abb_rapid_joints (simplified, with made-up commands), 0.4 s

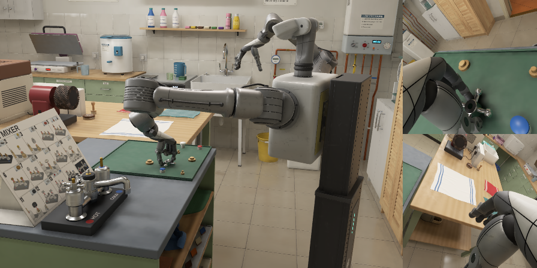R joints 27 97 16 111 -84 93 -150, 446 -401 1237, 0 0 -100, 100 0 0, 104, tips 9 -10 133, 25 112 135, 7 113 135, -11 113 131. L joints 84 56 -91 105 127 -48 -64, 562 114 886, 0 -1 -100, 35 94 -1, 18, tips 15 -26 134, 16 -75 135, 7 -47 80, -11 -43 71. Torso joints 698. Base. Camera -352 1361 1464, 49 -82 -28, -86 -52 2
T_ROB_R: MoveAbsJ [26.6,97.3,16.4,111.3,-84.5,93.3,-149.8], v10, fine, tool0;
T_ROB_R: g_MoveTo 103.7;
T_ROB_R: Set_thumb [8.8,-10.0,133.1];
T_ROB_R: Set_index [24.9,112.2,134.9];
T_ROB_R: Set_middle [6.5,112.7,135.3];
T_ROB_R: Set_ring [-11.4,113.1,131.3];
T_ROB_L: MoveAbsJ [84.0,55.6,-91.2,104.7,126.8,-48.4,-64.4], v10, fine, tool0;
T_ROB_L: g_MoveTo 18.5;
T_ROB_L: Set_thumb [14.6,-26.4,134.1];
T_ROB_L: Set_index [16.4,-74.6,135.5];
T_ROB_L: Set_middle [7.0,-47.4,80.3];
T_ROB_L: Set_ring [-10.7,-43.3,71.0];
Set_torso [698.2];
Set_base [0.0,0.0,0.0];

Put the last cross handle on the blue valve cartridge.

T_ROB_L: g_MoveTo 7.6;
T_ROB_L: Set_thumb [15.2,-34.0,134.1];
T_ROB_L: Set_index [16.5,-66.0,135.6];
T_ROB_L: Set_middle [6.9,-47.6,80.0];
Set_base [0.0,0.1,0.0];
